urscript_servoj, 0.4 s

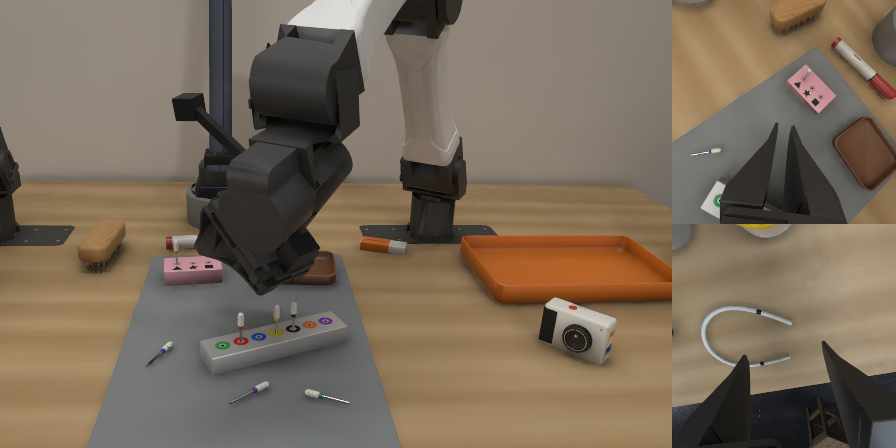R joints 1 25 72 83 91 3, 399 -297 127, 0 -2 -100, 4 100 -3, 75. L joints 33 31 89 71 54 72, 281 -1 82, -44 -41 -80, -68 73 0, 13. Camera 908 45 344, -93 13 -36, 12 99 5
servoj([0.0127, 0.4426, 1.2581, 1.4459, 1.5957, 0.0553]) # right
rq_move(0) # right
servoj([0.5714, 0.5342, 1.5529, 1.2435, 0.9450, 1.2596]) # left
rq_move(210) # left

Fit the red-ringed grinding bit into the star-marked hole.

servoj([0.4087, 0.7038, 1.2737, 1.4140, 0.9787, 1.1479]) # left
rq_move(220) # left
